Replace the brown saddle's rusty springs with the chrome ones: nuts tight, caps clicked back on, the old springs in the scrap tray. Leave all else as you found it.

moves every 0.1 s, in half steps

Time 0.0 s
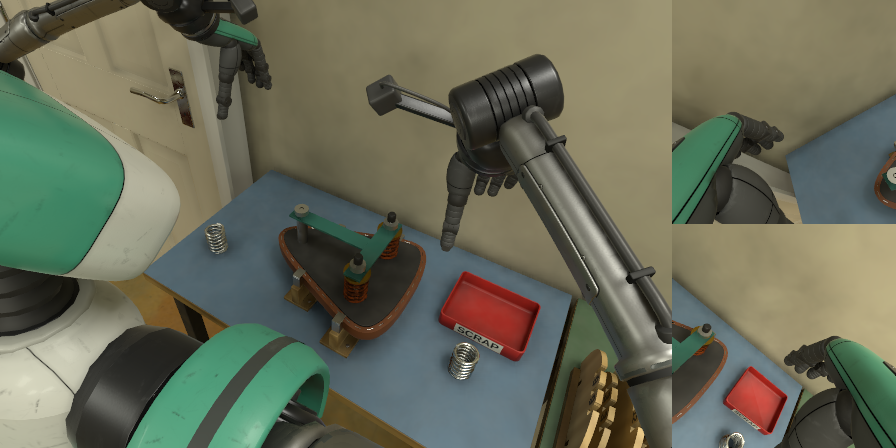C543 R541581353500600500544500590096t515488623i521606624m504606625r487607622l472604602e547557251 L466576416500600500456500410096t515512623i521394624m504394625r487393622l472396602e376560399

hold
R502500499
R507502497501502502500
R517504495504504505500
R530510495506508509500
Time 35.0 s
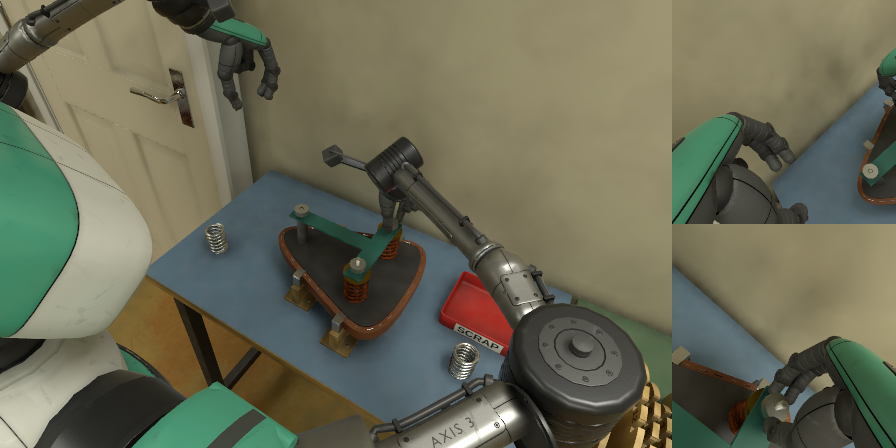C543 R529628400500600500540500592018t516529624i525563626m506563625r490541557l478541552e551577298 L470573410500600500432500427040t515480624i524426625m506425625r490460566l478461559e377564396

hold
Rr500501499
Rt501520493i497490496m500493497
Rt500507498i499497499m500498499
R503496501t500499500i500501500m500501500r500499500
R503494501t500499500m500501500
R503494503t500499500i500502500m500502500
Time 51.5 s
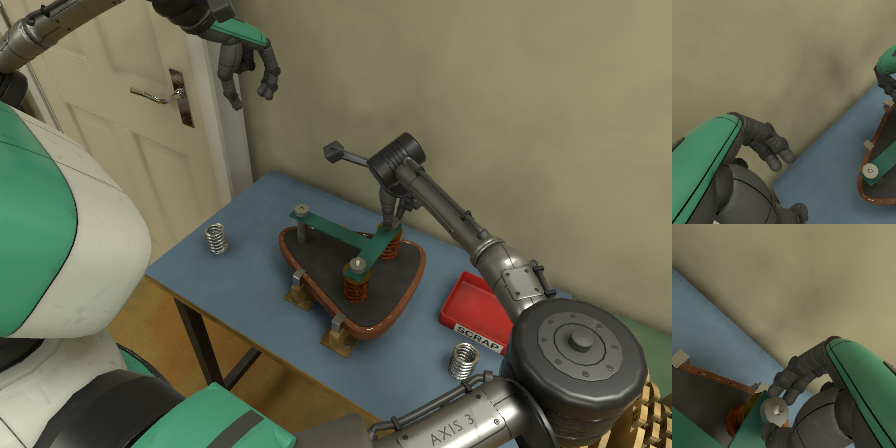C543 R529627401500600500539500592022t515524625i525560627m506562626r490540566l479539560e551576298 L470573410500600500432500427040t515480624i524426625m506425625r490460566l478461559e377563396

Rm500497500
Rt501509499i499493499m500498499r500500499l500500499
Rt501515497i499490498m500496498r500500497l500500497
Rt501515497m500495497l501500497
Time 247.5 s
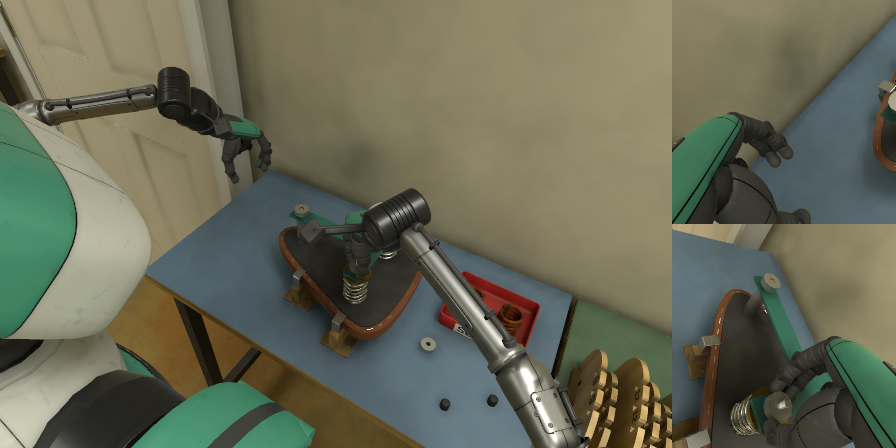C543 R513629374501600500474500597021t515529625i524565626m507564626r490540566l479539559e557596276 L461623428500600500429500429050t515486624i524421626m507421625r490460566l478461560e359584394

Rt501508497i499496498m500498497r500500499l500500499
Rt500519493i498492496m499494496r500500497l501500497
R497498499500504500500t501522493i498491497m499492497
R498498501500530500500t500516495i499493498m500494498r500500497
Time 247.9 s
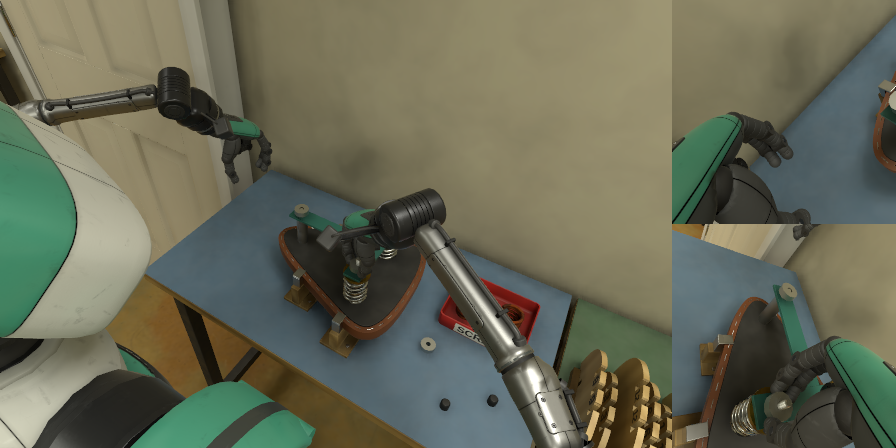C543 R513629374500600500464500593020t516529624i524564625m506564624r490540564l479539558e557596276 L460623428500600500429500429050t515486624i524421626m507421625r490460566l478461560e359584394

R498498501499560498500t501517495i499491498m500492498r500500497l501500498
R500500500499576498500t502518494m500492497l500500498e500490515
R501500502499578498500t503517495r500500497l500500498
R500500500499578498500t505517495i498493498r500500497l500500498
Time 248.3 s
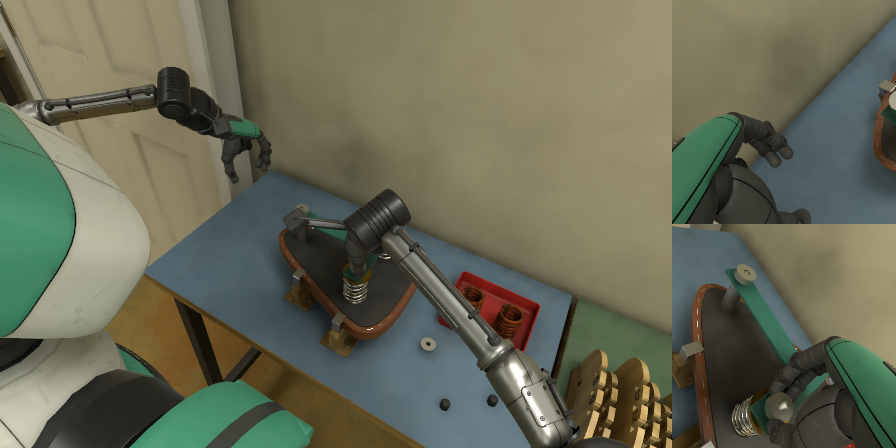C543 R512629374500600500505500600019t512530624i524563625m506564625r491540561l479539555e557595279 L460623428500600500429500429050t515486624i524421626m507421625r490460566l478461560e359584394

R500500500499580498500l500501498
R500500500499580498500t507520494i498492498m500491497r499501497l500501498
R500500500499576498500t507518494m500492497l500501498e482498569
R499500498498566501500t508521493i498491497m500490496
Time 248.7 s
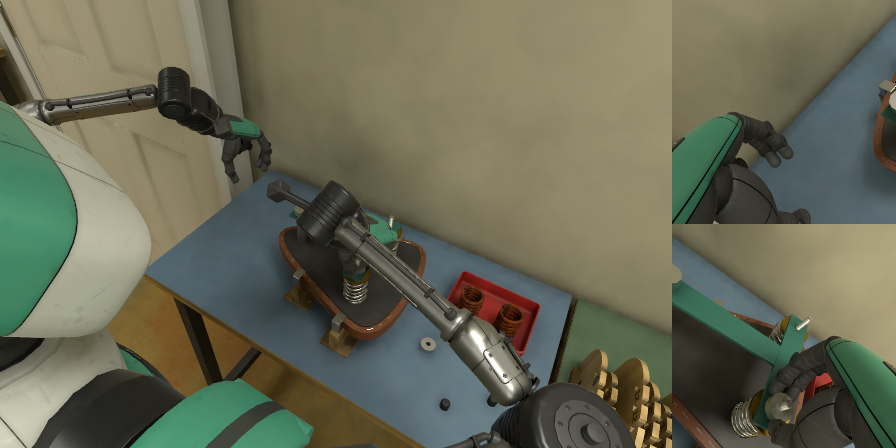C543 R512629374500600500558500582018t511530624i524563625m506564625r490541558l479540553e554595292 L460623428500600500429500429050t515486624i524421626m507421625r490460566l478461560e359584394

R499500498498554501500t509523492i498489496m500489495r500501499l500501499
R497500499497548499500t510524491e484484547
R496500500497546499500t511524491i497489496r500502499l500501499e484466543
R496498500498546501500t512524491i497489496m499489495e482458541
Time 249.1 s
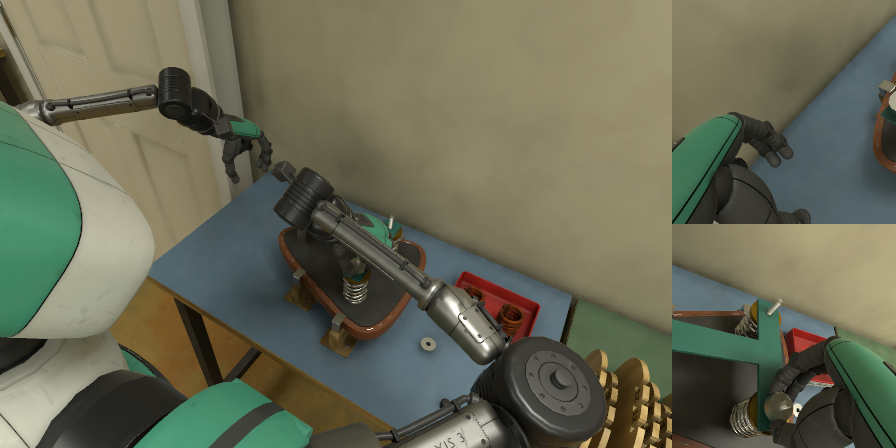C543 R513629374500600500587500550017t509531623i525563625m507564625r490542556l478541551e551592301 L461623428500600500429500429050t515486624i524421626m507421625r490460566l478461560e359584394

R496498500498546501500e482458537
R496498500500546500500t514523492m498488495e480458538
R496498500500546500500e481462533
R496496500498546501500t516523492i497488496m499487495e478456532
